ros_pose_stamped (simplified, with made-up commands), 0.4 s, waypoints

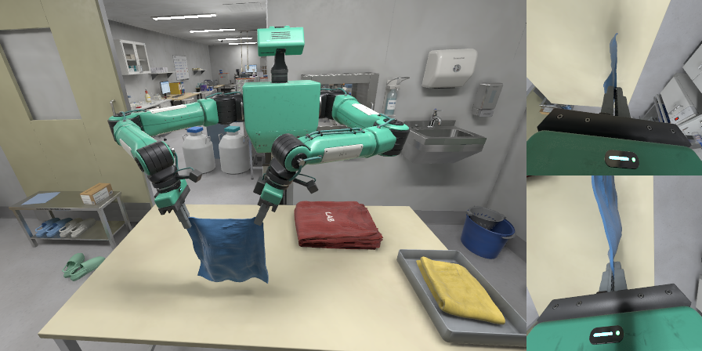R 601 -324 273, -1 22 -98, 100 -6 -2, 3. L 636 -114 298, -5 -39 -92, 98 -20 3, 4. Base. Camera 1180 -108 679, -91 1 -42, 3 100 -4
right_pose: {position: {x: 0.6011, y: -0.3236, z: 0.2728}, orientation: {x: -0.723, y: -0.682, z: -0.072, w: 0.084}}
right_gripper: {position: 0.0028}
left_pose: {position: {x: 0.6361, y: -0.1144, z: 0.2982}, orientation: {x: 0.759, y: 0.619, z: -0.146, w: 0.137}}
left_gripper: {position: 0.0042}
base: {forward: 0.0000, left: 0.0000, turn_left: 0.000}

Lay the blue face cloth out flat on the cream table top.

right_pose: {position: {x: 0.6124, y: -0.3359, z: 0.2830}, orientation: {x: -0.741, y: -0.668, z: -0.048, w: 0.048}}
right_gripper: {position: 0.0000}
left_pose: {position: {x: 0.6403, y: -0.1252, z: 0.2872}, orientation: {x: 0.728, y: 0.651, z: -0.158, w: 0.146}}
left_gripper: {position: 0.0061}
